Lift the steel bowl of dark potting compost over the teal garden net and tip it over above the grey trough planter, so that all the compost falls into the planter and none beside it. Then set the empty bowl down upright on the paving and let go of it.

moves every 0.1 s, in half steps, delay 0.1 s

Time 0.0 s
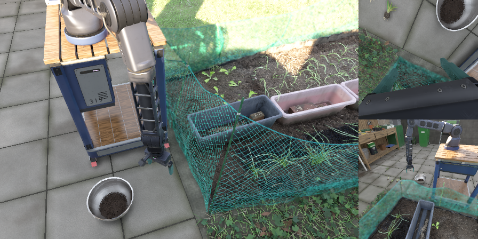C547 R480758420508600502414506551110e462576436

hold
R494504500497498497500
R483510501494498492500
R470520500491496486500
R463524499486494482500e335540406
R460526499483494480500e325554411
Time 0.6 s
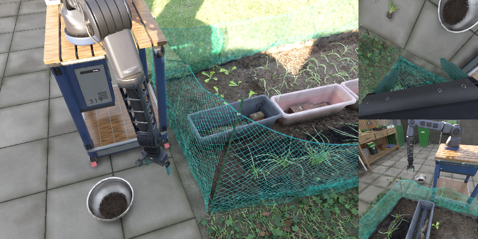C547 R476761420514599497413514548110e444580425

R459526501482494478497e329562425
R446532500476492476500e324578436
R431544500467490474500e320596446
R414554501462488471490e322612459
R401560503456488469500e320630473
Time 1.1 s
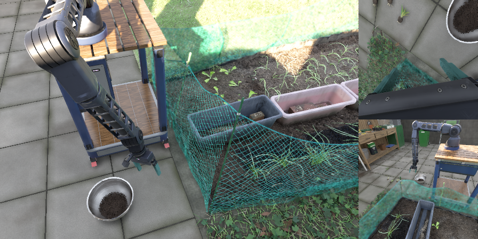C547 R463769420532592479415538537100e406597412

R387566504453488471490e322640492
R379570507452488479500e340640505
R374572509453488487490
R373572507453490496500
R372574509458492502490
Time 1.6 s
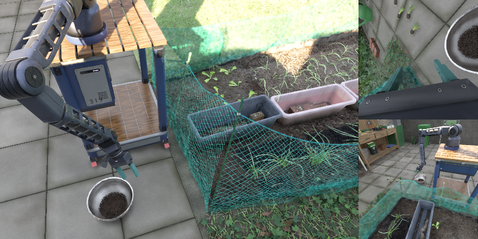C547 R437784421547574452419558511080e373626413

R372574509465492509500
R370576510471494514494
R369576509477494520500
R369578509482494524500
R370578510489492528500
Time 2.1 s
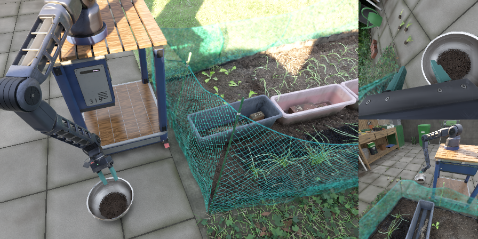C547 R408801423543567439413549494064e363645419

R369578512493492529500
R370578513500492530500
R376576513504490528497
R393566512507490525497
R413554511508492521497
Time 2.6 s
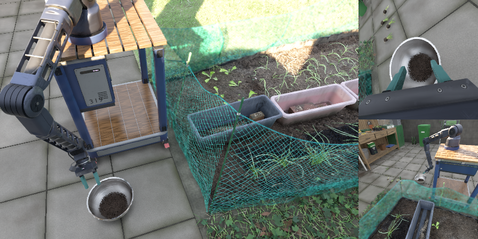C547 R380818426532575442406530486064e361655423

R438538506506496514497
R459524504505496510497e507512504
R480512501
R493504502
hold
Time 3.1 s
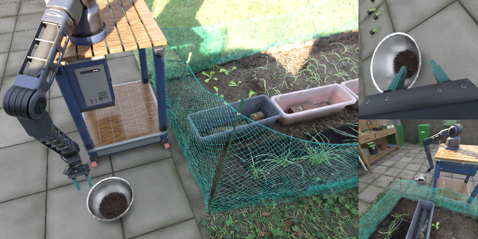C547 R371824428529579445404524484061e361657424

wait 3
R503506494
R505516488
R510532477
R515546468
R519554461
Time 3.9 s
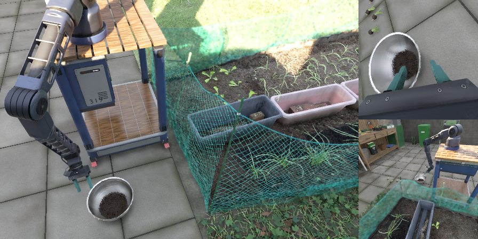C547 R373829424529579445404524484061e362661426

R522558458500500500490
R522560458
R522558458500500500485
R519550464
R515540471500500500490
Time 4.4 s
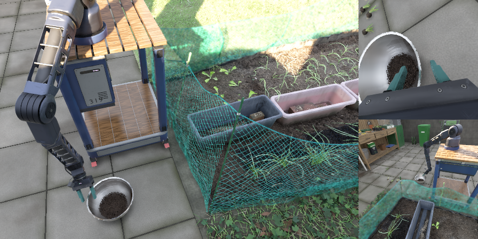C547 R377841415529579445404524484046e366671431

R510528480
R506520487
hold
hold
hold
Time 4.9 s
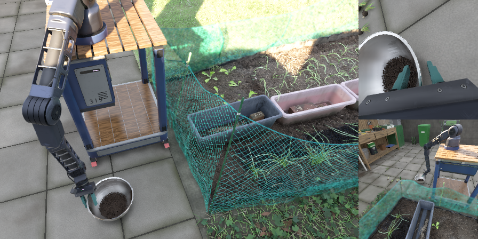C547 R379846412529579445404524484045e367675433

R500500500500500500460
R500500500500500500460
R500500500500500500460
hold
R500500500500500500461
hold
R501498501500500500500
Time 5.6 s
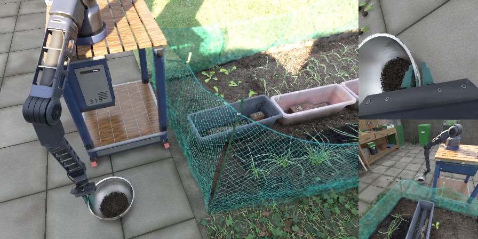C547 R379846412529579446404524485017e367675433

hold
hold
hold
hold
hold
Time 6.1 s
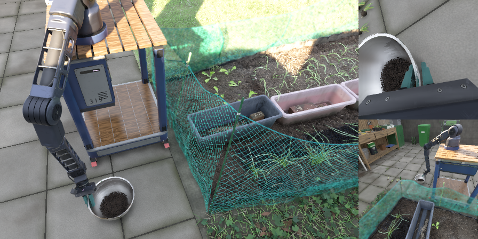C547 R379846412528579446404524485017e367675433

R500494500499500504500
R497486500498500509500
R494470497497500519500
R491456498496498526500
R496442499494498527500
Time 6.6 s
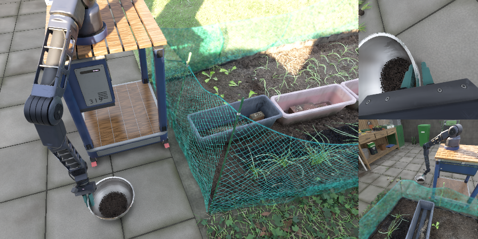C547 R378842411519581444402513485018e373670429

R499430499496500526500
R507418501498500517500
R517410499499500510500
R531402501
R544394499
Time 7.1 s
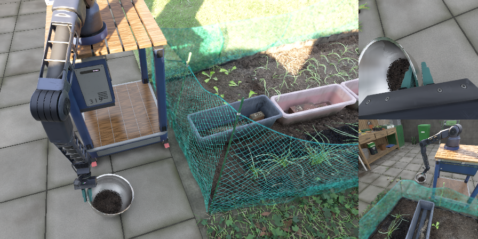C547 R380825411507581442401497484018e386655420

R559378499
R574368501
R590360505
R598358507
R608358508
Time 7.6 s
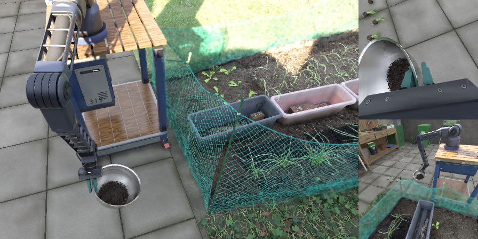C547 R396797412507581442401498484018e398628413

R611358511
R614362516
R614364519500500494500
R615366522
R615366525
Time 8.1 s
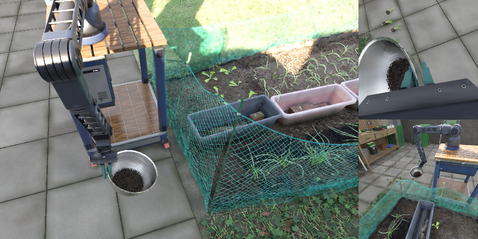C547 R421766415507581442401498484018e417598414

R615366530497498495500
R617366534
R614366537495498493500
R614368540495496493500
R613368545495494493500
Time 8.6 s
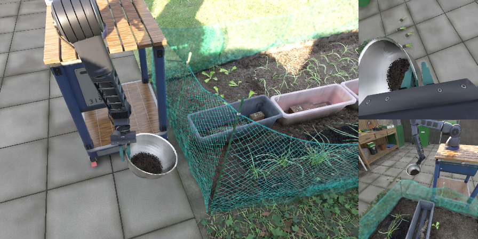C547 R449735423509579439402498483018e437570424

R614368546494490495500
R615368549493486493500e545382573
R612368552493484493500
R611370556494480492500
R612370560494478495500
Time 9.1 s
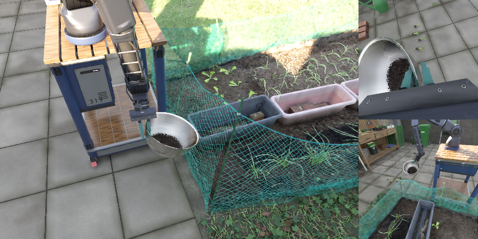C547 R474706434517575437404498471018e450542442

R610372566494476495500
R610374572493474496500
R608378580493472496500e511398601
R608382586493470499500
R607386593492468500500
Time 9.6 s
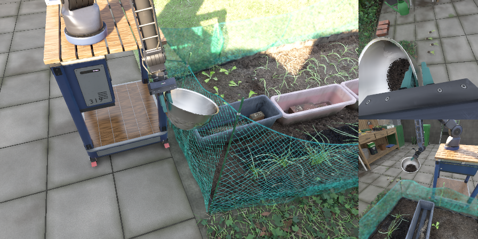C547 R498679450529572437413493451018e456518467

R606392600493466502500
R608404610493466502500
R609416616495466503500e508444599
R612434624493466505500
R613450628493466505500
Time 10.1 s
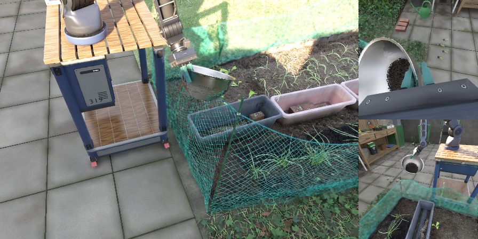C547 R520662472540570441427485433018e460502492

R621472629492466506500
R623494626492468506500
R628520617490468505500e579546547
R631542609490468505500
R633562594490468505500
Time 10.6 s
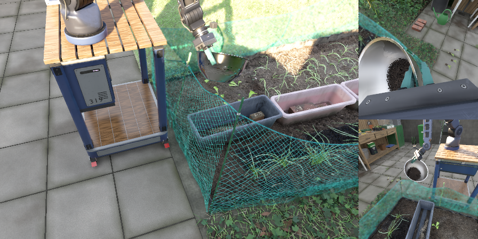C547 R551664500550568447450473418018e475508507

R634578582490468505500
R631592566490470505500
R629602551489470503500e599620516
R625612540489472503500e593628513
R621618530489474503500e587636513
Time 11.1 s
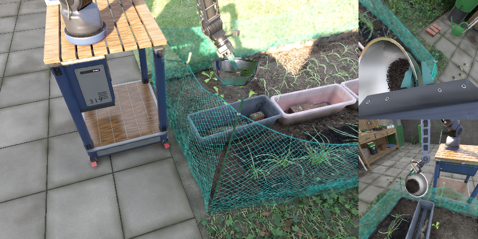C547 R578684512557566451469463413018e498532514

R616624523489476503500
R611630516489478503500
R604636507489480503500
R596642500489482503500e558658517
R586644494490484502500
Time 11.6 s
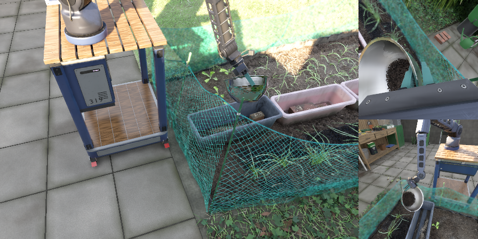C547 R603714516562563454485452413018e515565520

R574642489492488500500
R559626488493492499500
R545606486494494500500
R528576487
R516550491
